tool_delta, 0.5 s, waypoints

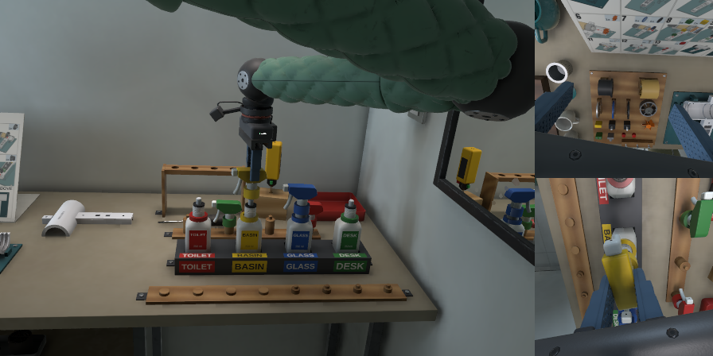R -10 348 952, 0 100 -1, -29 1 96, 23. L -959 276 1050, 0 100 0, 100 0 -8, 110. Base. Camera 1383, 2 35 94, 100 -7 0

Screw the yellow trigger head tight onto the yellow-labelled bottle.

R500499523500500500477 L500500500 B500500500
